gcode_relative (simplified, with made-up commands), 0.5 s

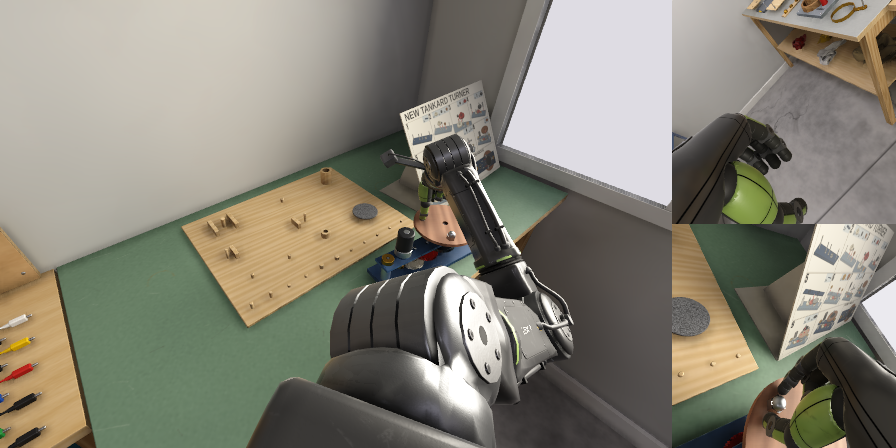R 61 -723 122, -1 0 -100, 5 -100 0, 13, tips 18 27 124, 15 66 125, 7 45 63, -10 43 56, -22 41 51. L 221 532 284, 1 1 -100, -71 -71 -1, 41, tips 15 -19 124, 21 -75 125, 4 -75 125, -13 -75 121, -28 -76 109. Base. Head -70 40. Camera 47 -80 592, 26 -72 -64, -94 -34 0

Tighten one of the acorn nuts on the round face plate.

T1 G91 G1 X-0.7 Y0.7 Z20.8 A0.0 B0.0 C0.0 S16.5
T1 M100 (thumb) -1.0 1.5 0.0
T1 M100 (index) -0.4 -1.2 0.7
T1 M100 (middle) -0.2 -0.4 7.3
T1 M100 (ring) 0.1 -0.6 4.6
T1 M100 (little) 0.7 -2.1 4.2
T2 G91 G1 X0.0 Y0.0 Z0.0 A0.0 B0.0 C0.0 S40.4
